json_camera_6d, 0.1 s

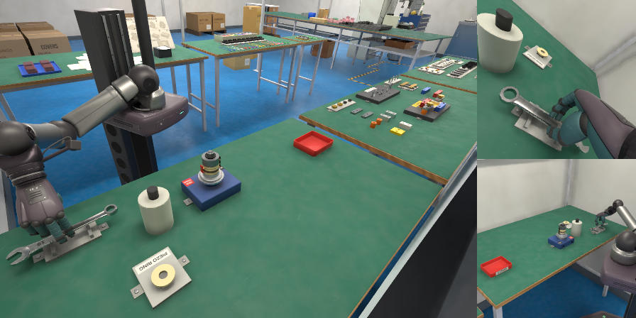R -414 173 582, -4 82 58, 63 47 -62, 15, tips 15 28 125, 24 57 125, 7 59 126, -10 43 56, -22 42 51. Base. Camera 542, 4 -81 -58
{"arm": {"position": [-0.414, 0.173, 0.582], "rotation": [0.779, -0.335, 0.530, 0.626, 0.472, -0.621], "gripper": 0.015, "thumb": [0.015, 0.028, 0.125], "index": [0.024, 0.057, 0.125], "middle": [0.007, 0.059, 0.126], "ring": [-0.010, 0.043, 0.056], "little": [-0.022, 0.042, 0.051]}, "base": [0.000, 0.000, 0.000]}

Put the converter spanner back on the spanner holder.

{"arm": {"position": [-0.414, 0.179, 0.584], "rotation": [0.787, -0.328, 0.523, 0.613, 0.514, -0.600], "gripper": 0.000, "thumb": [0.019, 0.045, 0.121], "index": [0.022, 0.048, 0.122], "middle": [0.006, 0.054, 0.123], "ring": [-0.010, 0.043, 0.056], "little": [-0.022, 0.042, 0.051]}, "base": [0.000, 0.000, 0.000]}
